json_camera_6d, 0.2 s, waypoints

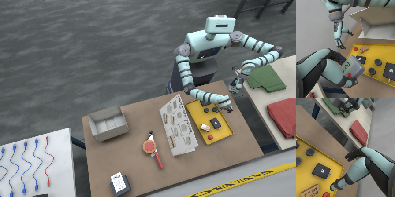R 565 96 1301, -14 53 84, 98 -3 18, 76, tips 13 -5 105, 18 84 105, 4 84 105. L 651 -71 1325, -9 38 92, 17 -90 40, 45, tips 13 -10 104, 18 -67 105, 3 -67 105. Base. Camera 1480, -2 -43 -90
{"right": {"position": [0.565, 0.096, 1.301], "rotation": [-0.120, -0.850, 0.513, 0.983, -0.031, 0.179], "gripper": 0.076, "thumb": [0.013, -0.005, 0.105], "index": [0.018, 0.084, 0.105], "middle": [0.004, 0.084, 0.105]}, "left": {"position": [0.651, -0.071, 1.325], "rotation": [-0.980, -0.196, -0.018, 0.173, -0.902, 0.395], "gripper": 0.045, "thumb": [0.013, -0.010, 0.104], "index": [0.018, -0.067, 0.105], "middle": [0.003, -0.067, 0.105]}, "base": [0.000, 0.000, 0.000]}

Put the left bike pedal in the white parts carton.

{"right": {"position": [0.577, 0.127, 1.340], "rotation": [-0.269, -0.817, 0.511, 0.961, -0.188, 0.205], "gripper": 0.076, "thumb": [0.013, -0.005, 0.105], "index": [0.018, 0.084, 0.105], "middle": [0.004, 0.084, 0.105]}, "left": {"position": [0.687, -0.105, 1.304], "rotation": [-0.981, -0.196, -0.004, 0.180, -0.912, 0.368], "gripper": 0.030, "thumb": [0.015, -0.031, 0.101], "index": [0.017, -0.053, 0.103], "middle": [0.003, -0.059, 0.103]}, "base": [0.000, 0.000, 0.000]}
